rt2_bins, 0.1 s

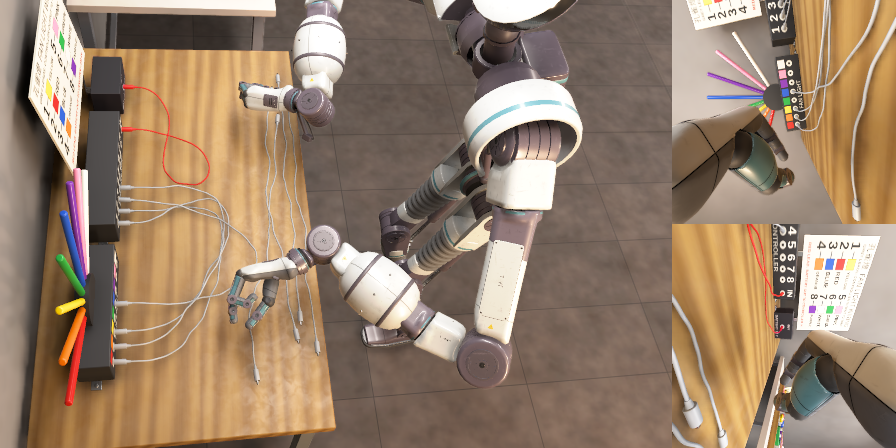R 536 -315 104, 13 -85 -50, 99 9 12, 6, tips 21 39 153, 23 77 155, 8 55 93. L 608 394 119, 38 83 -40, -92 36 -13, 6, tips 21 -39 154, 23 -77 155, 9 -54 93. Base. Camera 694 1027 1608, -19 -50 -85, -98 13 15

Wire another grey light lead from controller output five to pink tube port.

0 125 125 127 128 128 126 242 128 128 128 128 128 128 128 128 128 125 128 127 127 129 131 243 128 128 128 128 128 128 128 128 128 128 128 128
